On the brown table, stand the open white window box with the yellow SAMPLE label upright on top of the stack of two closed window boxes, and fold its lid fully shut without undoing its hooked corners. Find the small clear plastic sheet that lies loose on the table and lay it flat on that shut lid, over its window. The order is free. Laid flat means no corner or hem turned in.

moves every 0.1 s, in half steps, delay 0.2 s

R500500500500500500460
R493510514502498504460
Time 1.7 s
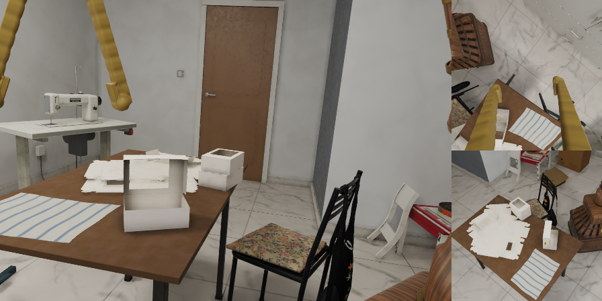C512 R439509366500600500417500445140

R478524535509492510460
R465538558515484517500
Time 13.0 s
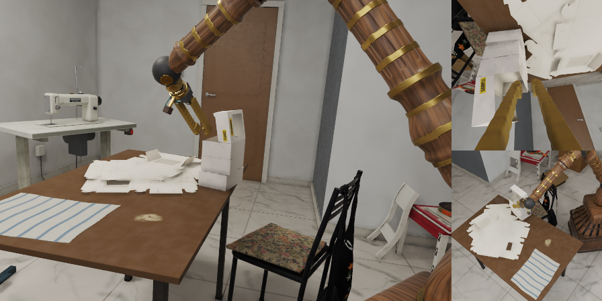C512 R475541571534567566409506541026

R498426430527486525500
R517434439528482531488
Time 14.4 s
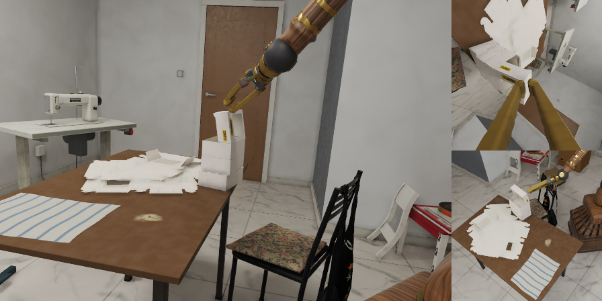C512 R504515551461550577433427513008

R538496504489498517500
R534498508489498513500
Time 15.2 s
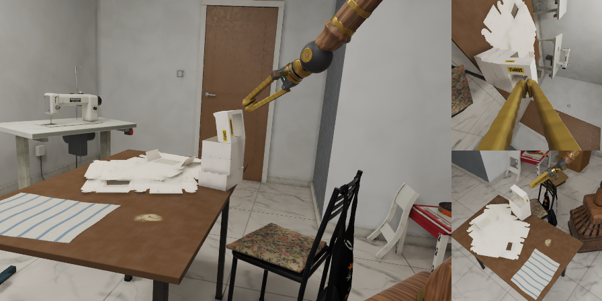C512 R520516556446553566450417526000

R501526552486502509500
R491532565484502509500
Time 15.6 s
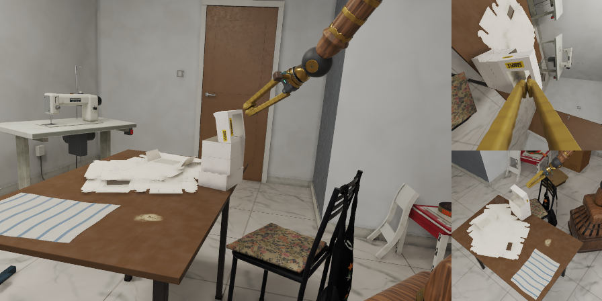C512 R520520566443555561456417534000

R494516536
hold
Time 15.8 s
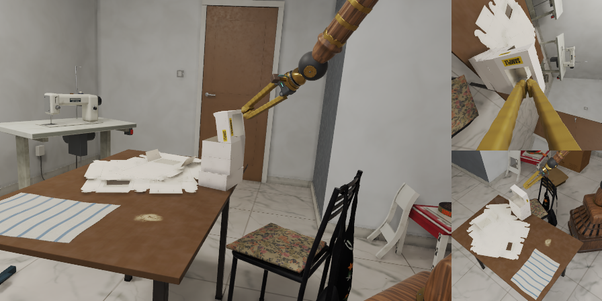C512 R519525575442557558459418540000

hold
hold
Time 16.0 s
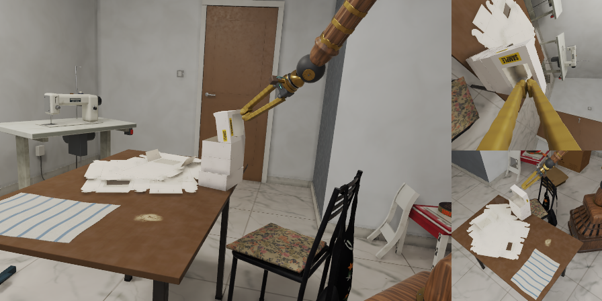C512 R518526576441557557459418540000

R500500500
hold
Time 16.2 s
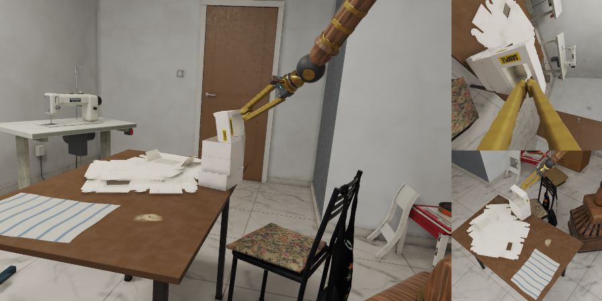C512 R519526576441557557459418540000

R494500502
R478502507
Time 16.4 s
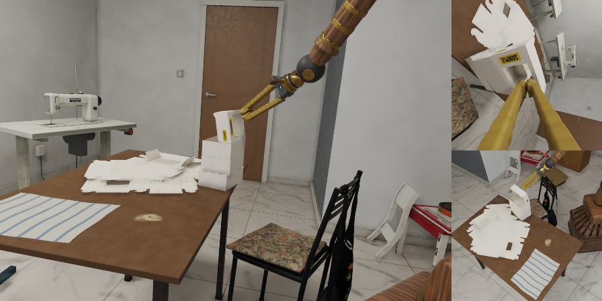C512 R518526576442557558459418540000

R465504512
R465504512
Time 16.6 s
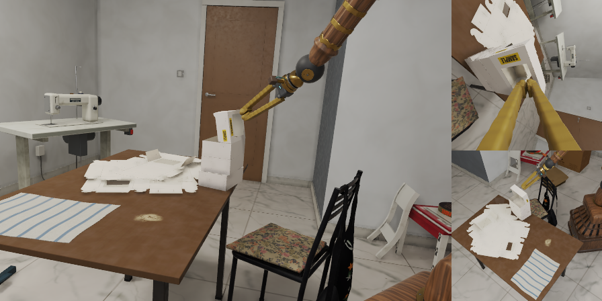C512 R516526577442557558459418540000

R469504512
R469504514
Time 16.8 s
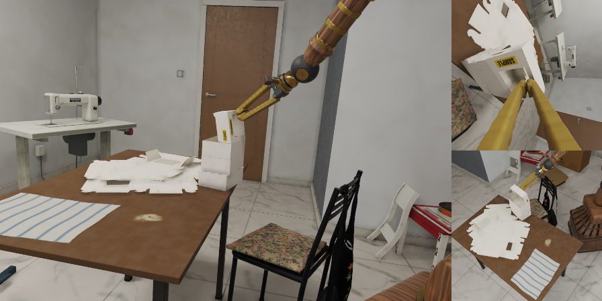C512 R512527578442557558459418540000

R465508514
R463512516
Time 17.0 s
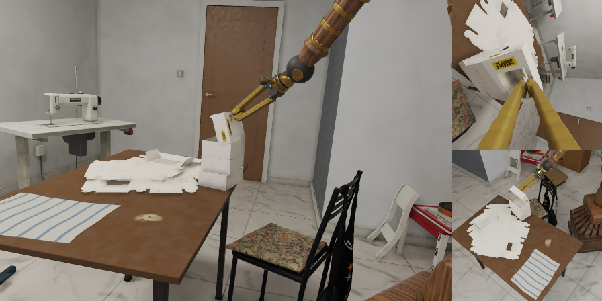C512 R509527580442557558459418540000

R461516518
R459522518
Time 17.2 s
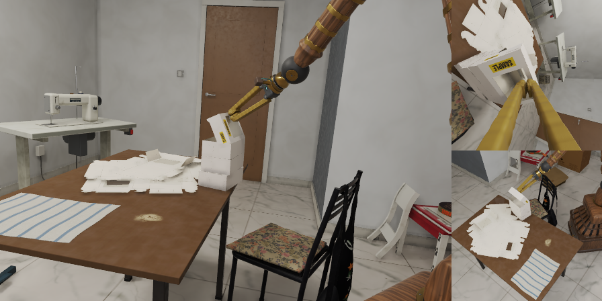C512 R505529582442557558459418540000

R457530516
R459532516
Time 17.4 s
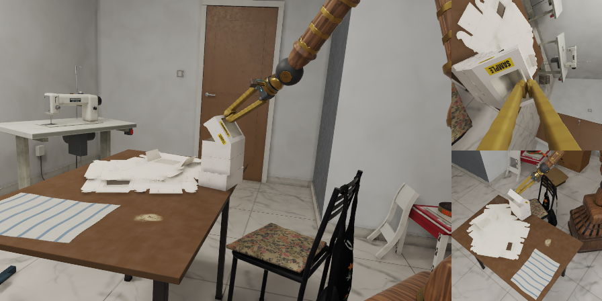C512 R501530583442558558459418540000

R465538514
R468542510
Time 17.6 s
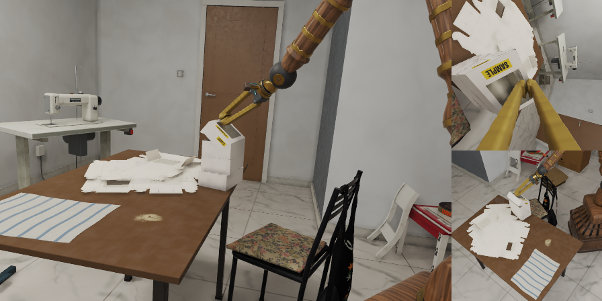C512 R495535586442558558459418540000

R474544505
R482538501
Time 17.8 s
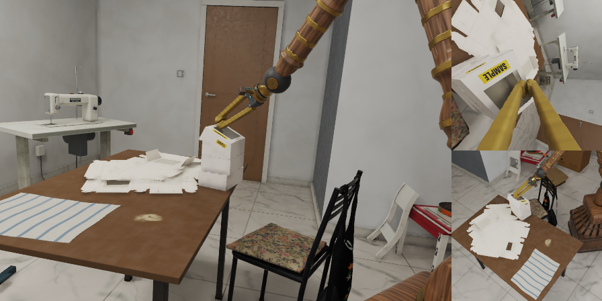C512 R492540587442558558459418540000

R488532499
R494524496
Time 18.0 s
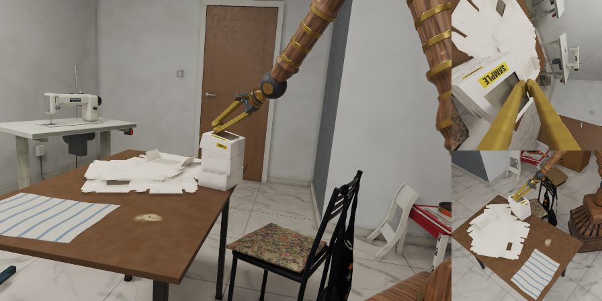C512 R490543587442557558459418540000

R496518498
hold
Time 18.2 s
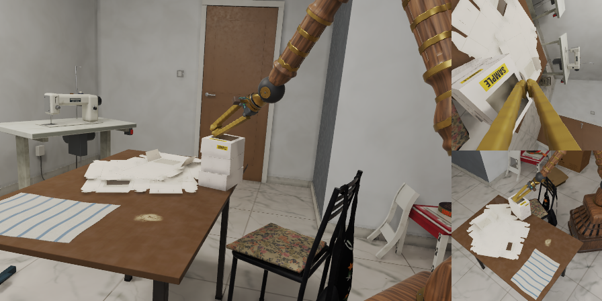C512 R489547587442557558459418540000

hold
hold
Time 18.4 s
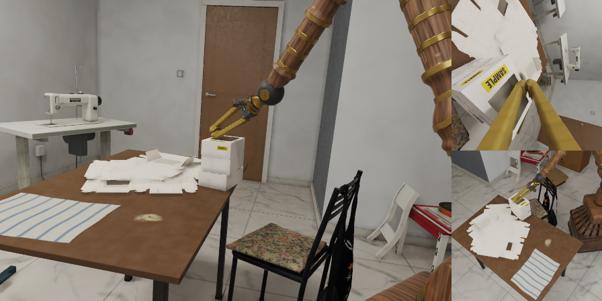C512 R488548587442557558459418540000

R503480514498494500500
R508458530500488500500
R510466536500484500500
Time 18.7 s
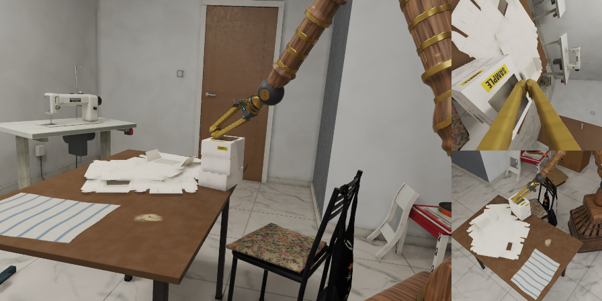C512 R488547587441557557459418540000

R508488532500480500500
R508498532500478502500
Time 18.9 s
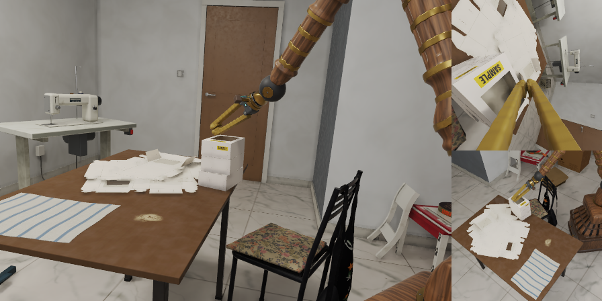C512 R489542591438557554457418538000

R510500534500476502500
R510502540500470500500
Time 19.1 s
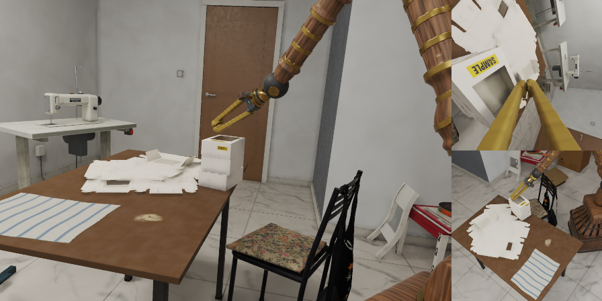C512 R490542594434557549454418534000

R510502546500466500500
R513502549502464502500
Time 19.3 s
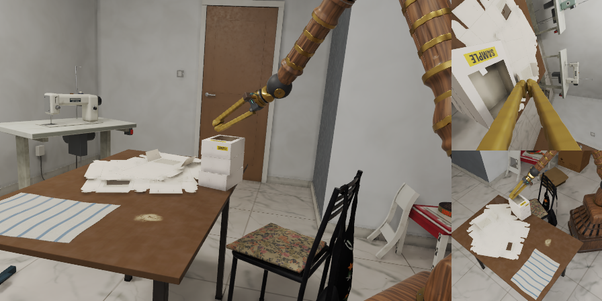C512 R491542598430557542451418530000

R515504551502464502500
R515506553500464502500
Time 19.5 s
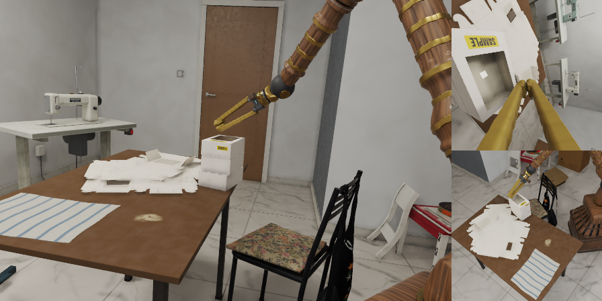C512 R492542602426557535448418525000

R515506553500462502500
R515510557500462502500
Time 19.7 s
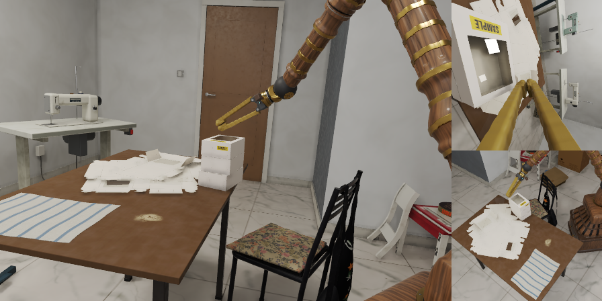C512 R494543609421557522445418515000

R517518563500464502500
R518528569500466502500
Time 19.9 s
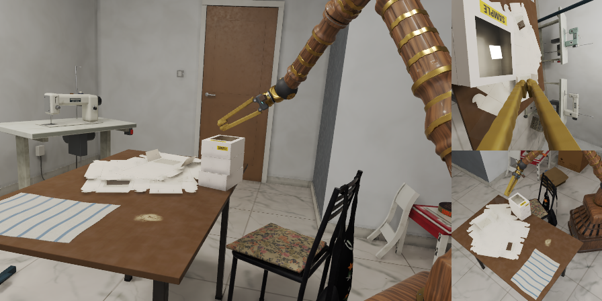C512 R496543615418557510444418507000

R518536573500468502500
R520550577502472502500
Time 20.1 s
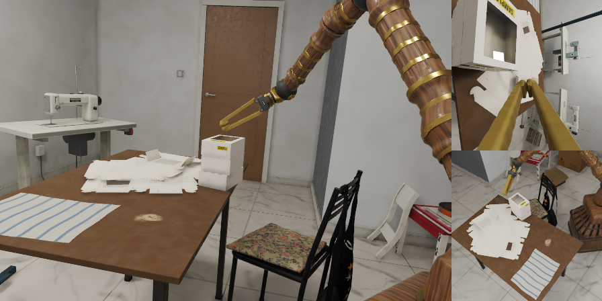C512 R498546623418557498443418500000

R518562577502478504500
R516576579500488504500
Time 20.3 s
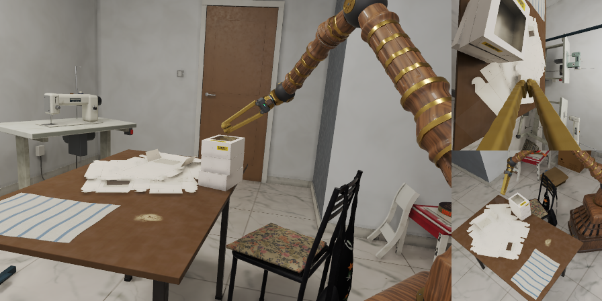C512 R500551631419557488443418493000

R514590581500496502500
R514598577
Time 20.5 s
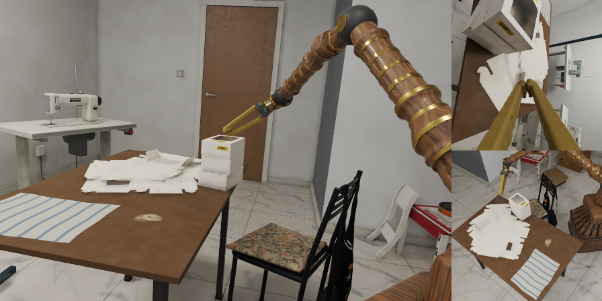C512 R502558640420557482444418488000

R514598571
R511588549
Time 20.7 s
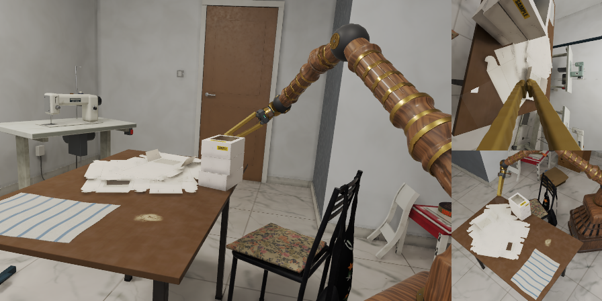C512 R504569649420557480445418487000

R503576526
R501546510502502502500
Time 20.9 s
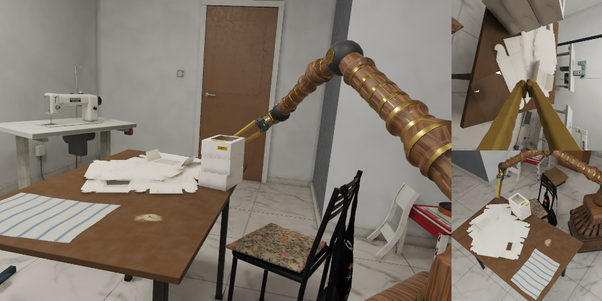C512 R506580656420557480445418488000

hold
R500500500
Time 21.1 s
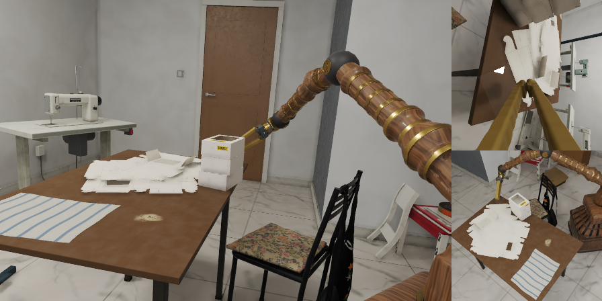C512 R506587658420556480445417488000

hold
hold
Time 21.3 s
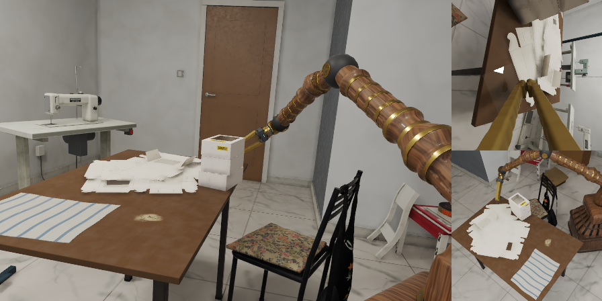C512 R506588658419556481446417487000

R500514498
R498534498
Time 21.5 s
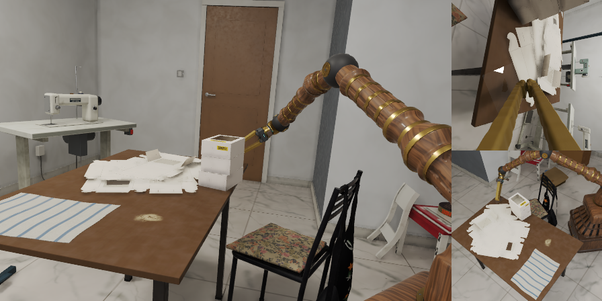C512 R506588658419556481446417487000

R498538500
R500526500
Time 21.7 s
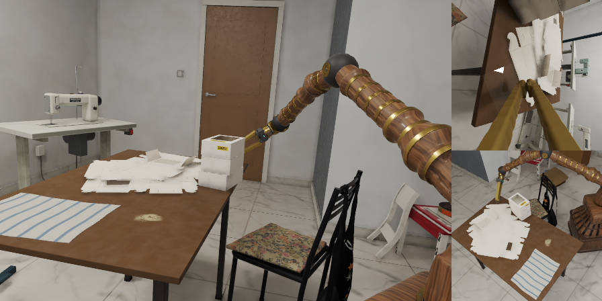C512 R506589658419556481445417487000

R512512501500510500500
R524506501500524500500
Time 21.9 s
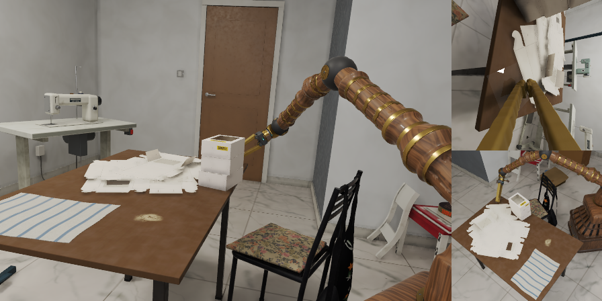C512 R506594658419556481445417487000

R530506500500532500500
R528506500500534498500
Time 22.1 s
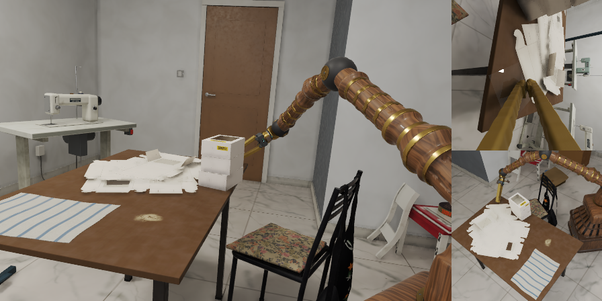C512 R507594658418556486445417490000

R528506500500536498500
R528506500500536498500
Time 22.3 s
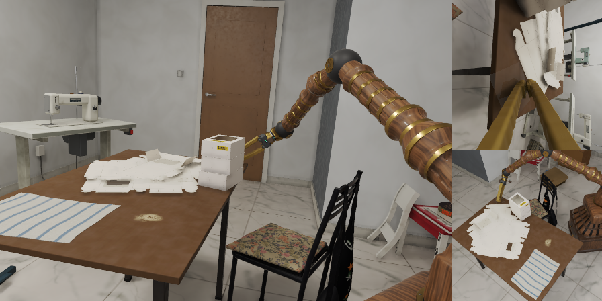C512 R509594658417555493445417495000

R526506501500536498500
R524506501500536498500
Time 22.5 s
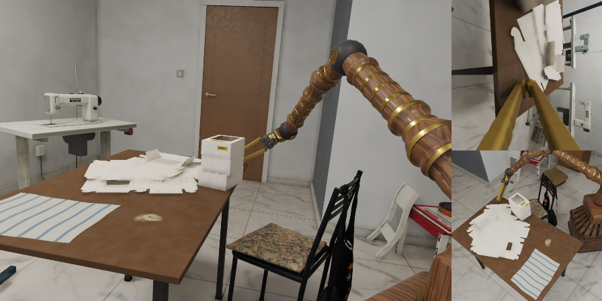C512 R513594658417555507445416505000

R524506501500536498500
R524504501498532496500
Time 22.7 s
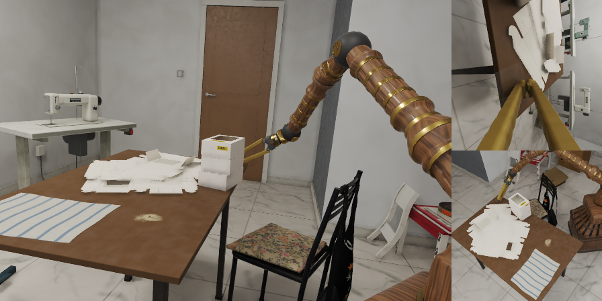C512 R515594659418555518447416512000

R524492497500520500500
R528476494502506504510
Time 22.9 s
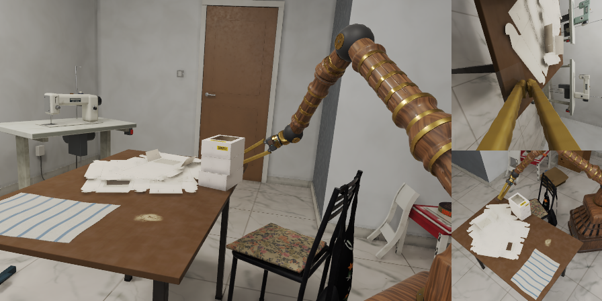C512 R518594659421555529449416519000

R549472489505494512500
R575482482505490520515
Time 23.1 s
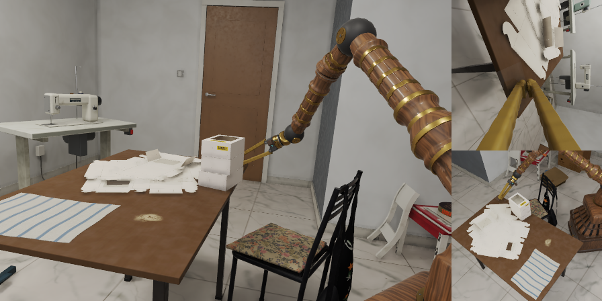C512 R521593659423554533450416521000

R587490481507488526500
R585494481507486526520
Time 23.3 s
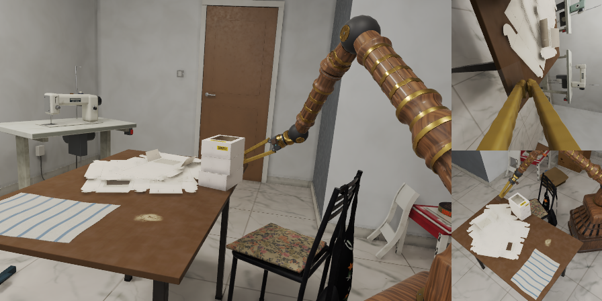C512 R527591657419549532454413519002

R567510484508486528500
R544526490510486530512
